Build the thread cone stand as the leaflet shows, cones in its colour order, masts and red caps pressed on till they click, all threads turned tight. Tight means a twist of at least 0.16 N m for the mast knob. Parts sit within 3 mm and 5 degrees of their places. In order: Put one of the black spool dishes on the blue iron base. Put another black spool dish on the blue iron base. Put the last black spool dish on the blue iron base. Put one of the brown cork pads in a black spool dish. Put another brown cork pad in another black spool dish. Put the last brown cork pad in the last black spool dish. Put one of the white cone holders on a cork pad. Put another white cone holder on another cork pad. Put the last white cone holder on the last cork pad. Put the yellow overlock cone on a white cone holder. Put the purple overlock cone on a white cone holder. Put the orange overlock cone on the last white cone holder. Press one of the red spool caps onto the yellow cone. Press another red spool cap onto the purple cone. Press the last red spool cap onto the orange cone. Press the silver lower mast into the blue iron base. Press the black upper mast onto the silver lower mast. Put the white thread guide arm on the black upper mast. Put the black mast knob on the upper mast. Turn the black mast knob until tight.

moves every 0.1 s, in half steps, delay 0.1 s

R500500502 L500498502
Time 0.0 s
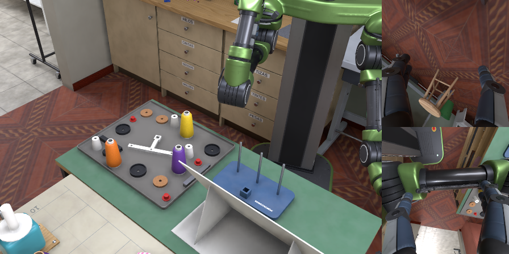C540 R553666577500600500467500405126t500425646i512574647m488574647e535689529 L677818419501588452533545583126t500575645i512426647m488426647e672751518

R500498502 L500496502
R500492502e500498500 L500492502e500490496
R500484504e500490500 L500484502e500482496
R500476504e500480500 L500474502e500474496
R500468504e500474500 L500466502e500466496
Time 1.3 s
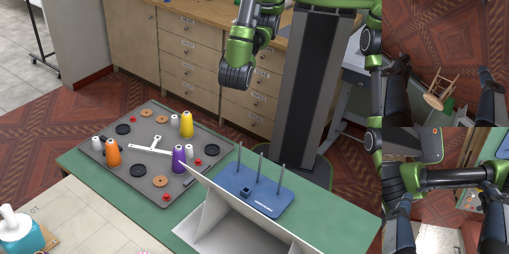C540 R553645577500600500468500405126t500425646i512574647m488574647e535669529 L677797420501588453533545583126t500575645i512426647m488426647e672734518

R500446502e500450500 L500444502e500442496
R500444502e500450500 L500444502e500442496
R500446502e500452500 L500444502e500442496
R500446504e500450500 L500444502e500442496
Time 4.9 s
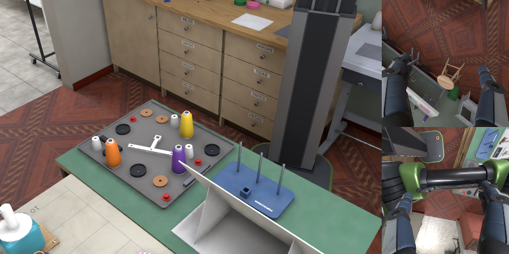C540 R553568577500600500468500405126t500425646i512574647m488574647e535591529 L677720419501588453533544583126t500575645i512426647m488426647e672654518

R500482502 L500480502e500476496
hold
hold
hold
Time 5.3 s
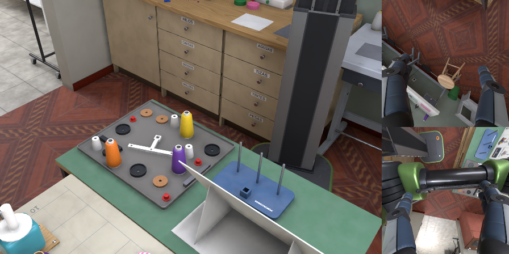C540 R554566577500600500468500405126t500425646i512574647m488574647e535589529 L677718419501588453533545583126t500575645i512426647m488426647e672651518

R493482491513502492500 L500480502
R485462475530502483500 L496464500
R467438441557506465500 L483442494494496503500
R447426407577508451500 L460432486489490505500
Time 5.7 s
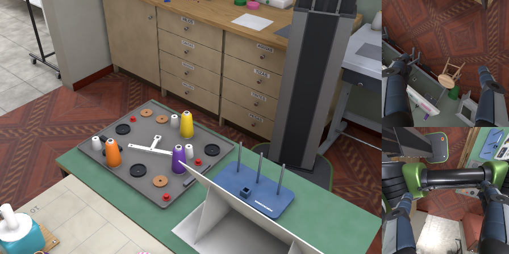C540 R552561574508599514467516407126t500425646i512574647m488574647e533592531 L676714419501588452532545583126t500575645i512426647m488426647e672652518

R424430376590512438500 L424432472479480508500
R408448357595516431500 L393440464471470513500
R395478351592520427500 L367448461466464520500
R387506352588522426500 L353452466465460526500
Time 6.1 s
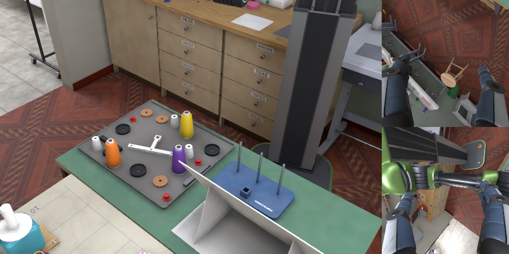C540 R539551553544569557477570432126t500425646i512574647m488574647e526605537 L662704413503580441517558580126t500575645i512426647m488426647e667652519

R383532358582526426500 L346454477467458532500
R382552366578528427500 L346454489472458535500
R382574376574532427500 L345456501476458539500
R382590384573534429500 L344458511481458542500
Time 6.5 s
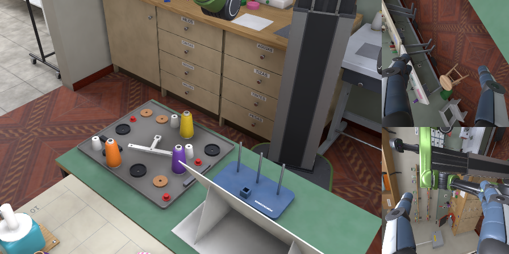C540 R520556530572514568507596473126t500425646i512574647m488574647e520617545 L636696410505570429487571569126t500575645i512426647m488426647e658653521

R385604394569536430500 L344462524487458546500
R389612404567538432500 L345464533491458547500
R394620413565542432500 L348468545497460549500
R398626419565544434500 L353470555502460550500
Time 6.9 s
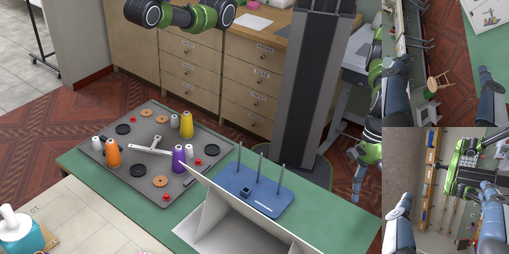C540 R499575511578454543547588507126t500425646i512574647m488574647e518629554 L607690415505567426450566556126t500575645i512426647m488426647e650653525

R401632425564548439500 L356472564508464549500
R403634428564550441500 L359474570512466549500
R406636430566554444500 L362478578516468549500
R408634430569556448500 L366478583519470548500
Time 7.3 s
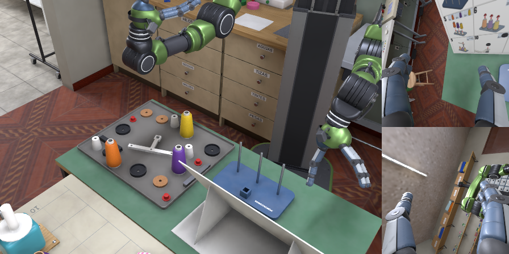C540 R484594499565425506574565517126t500425646i512574647m488574647e519641563 L586686425502572431427548548126t500575645i512426647m488426647e643654529

R410632430573560452500 L371480589523472548500
R410628430575564455500 L374478595527474545500
R413618427584568462500 L378478600531476545500
R418604429591570468500 L381478604533478543500
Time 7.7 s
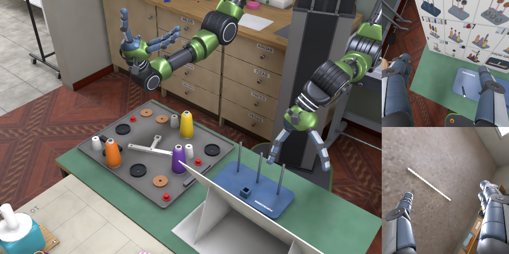C540 R468615486537419454592537509126t500425646i512574647m488574647e525652573 L565683441492581442411520540126t500575645i512426647m488426647e637654533

R429580438598570477500 L385476607535480540500
R442560450603566484500 L390476611536482538500
R462538470608560492500 L394474615538484538500
R477524491610554496500 L399472618540486536500
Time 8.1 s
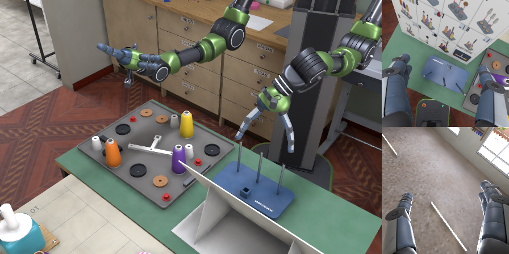C540 R456628475503456410596527490126t500425646i512574647m488574647e534662583 L546680459480588457405493531126t500575645i512426647m488426647e632654538

R492520515614546497500 L404470617540488534500
R502528534618536497500 L412468614540490532500
R508550551622524494500 L428474597535492526500
R508576557624516490500 L448480572526494519500
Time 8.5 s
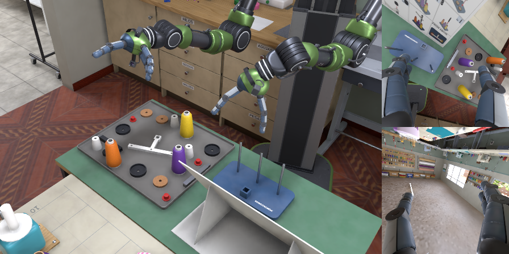C540 R454637480480528406594533489126t500425646i512574647m488574647e538665586 L529675480465591478407469519126t500575645i512426647m488426647e629655542

R501600562623508482500 L471488544
R495616563622502474500 L488492519507498505500
R491624565621496464500
R489626568620492458500 L502498502
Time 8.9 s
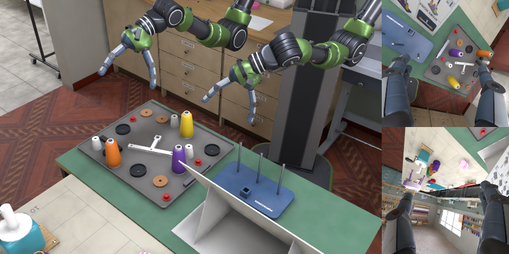C540 R453658490488583445598519507126t500425646i512574647m488574647e531659578 L526674484462591481408465516126t500575645i512426647m488426647e628655544

R494616573617488453500
R501600580613486447500
R512572591608484442500
R521548596602486440500
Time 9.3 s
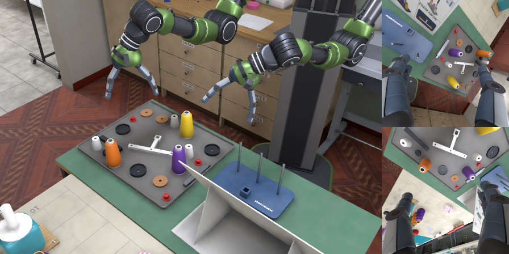C540 R453674503514599498598486516126t500425646i512574647m488574647e520643566 L526674483462591481408465516126t500575645i512426647m488426647e628655544

R526520588583486448500
R526502570562490459500
R519494544536494476500
hold
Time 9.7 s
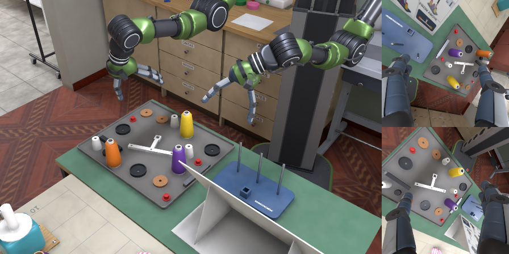C540 R457676516538585537589456510126t500425646i512574647m488574647e512629559 L526674483462591481408465516126t500575645i512426647m488426647e628655544

R507496509
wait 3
R504498502500500500500
hold
L506496503
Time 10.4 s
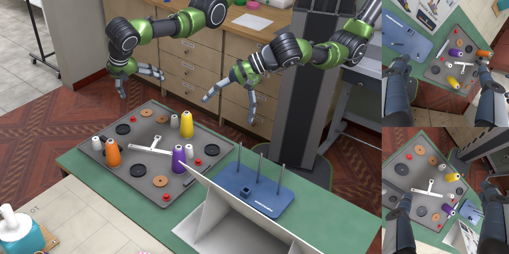C540 R457676517539583539588454509126t500425646i512574647m488574647e512628558 L526674483462591481408465516126t500575645i512426647m488426647e628655544

hold
hold
hold
hold
B503499500
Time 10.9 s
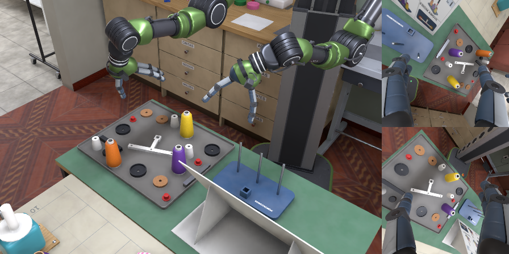C540 R457676517539583539588454509126t500425646i512574647m488574647e512628558 L526674484462591481408465516126t500575645i512426647m488426647e628655544

B510498500
R502498502 B521495499
B531492498
B539490498
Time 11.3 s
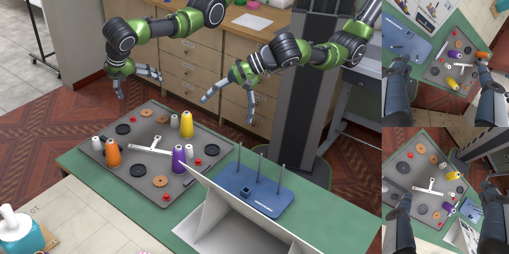C540 R452675510539583539588454509126t500425646i512574647m488574647e507627552 L521673477462591481408465517126t500575645i512426647m488426647e624655537

B545489498
B547489498
B545489498
B540490499
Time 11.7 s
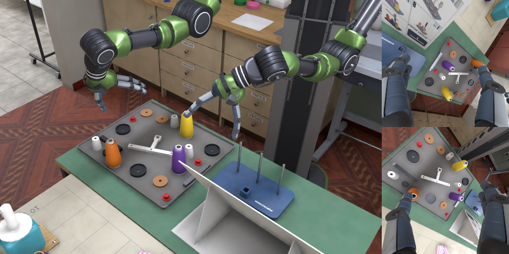C540 R441677495540583539588454509126t500425646i512574647m488574647e497628537 L510675461462591482408465517126t500575645i512426647m488426647e613655521

B533492499
B523495499
B511497499
hold
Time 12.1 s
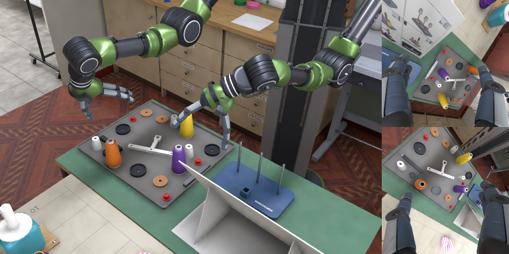C540 R435676487540583539588454508126t500425646i512574647m488574647e491629529 L504674453462591482408465517126t500575645i512426647m488426647e608656513

hold
hold
hold
hold
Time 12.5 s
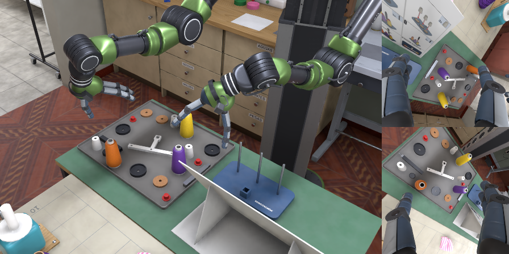C540 R436676488540583539588454508126t500425646i512574647m488574647e491628529 L505674454462591482408465517126t500575645i512426647m488426647e607655513

hold
hold
hold
hold
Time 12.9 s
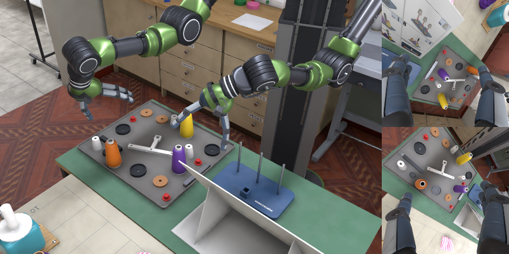C540 R436676488540583539588454508126t500425646i512574647m488574647e491628529 L505674454462591482408465517126t500575645i512426647m488426647e607655513

R509488505t500506500i500494500m500494500 L511464505494500499500
R517484506498500502500t500512500i500488500m500488500 L521438506487502495500
R544496511495502507500t500511500i500489500m500489500 L537432510475504489500
R573516522491502511500t500511499i500490499m500490499 L554454518464506484500
